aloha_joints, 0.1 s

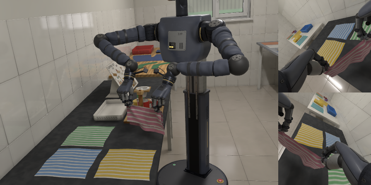R joints 87 41 -118 122 29 -60 98, 473 -105 198, -1 8 -100, 99 14 1, 0, tips 19 47 121, 24 57 125, 8 53 124, -10 43 56, -22 42 51. L joints 61 41 -89 122 25 -75 85, 467 84 199, 1 -10 -100, -100 8 -2, 0, tips 13 -42 125, 24 -51 126, 6 -52 126, -10 -42 56, -22 -42 51. Torso joints 843. Base. Camera 1483 842 706, -72 -62 -31, -63 77 -8
[1.072, 0.722, -1.552, 2.132, 0.441, -1.307, 1.486, 0.00, 0.013, -0.042, 0.125, 0.024, -0.051, 0.126, 0.006, -0.052, 0.126, -0.010, -0.042, 0.056, -0.022, -0.042, 0.051, 1.517, 0.721, -2.055, 2.125, 0.513, -1.046, 1.717, 0.00, 0.019, 0.047, 0.121, 0.024, 0.057, 0.125, 0.008, 0.053, 0.124, -0.010, 0.043, 0.056, -0.022, 0.042, 0.051, 0.843, 0.000, 0.000, 0.000]

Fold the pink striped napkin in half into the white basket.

[1.072, 0.720, -1.553, 2.131, 0.440, -1.312, 1.487, 0.00, 0.019, -0.078, 0.108, 0.019, -0.033, 0.118, 0.005, -0.035, 0.115, -0.011, -0.043, 0.056, -0.021, -0.041, 0.052, 1.518, 0.726, -2.057, 2.124, 0.511, -1.040, 1.712, 0.00, 0.019, 0.069, 0.110, 0.021, 0.041, 0.119, 0.005, 0.042, 0.118, -0.010, 0.044, 0.056, -0.021, 0.041, 0.052, 0.843, 0.000, 0.000, -0.010]
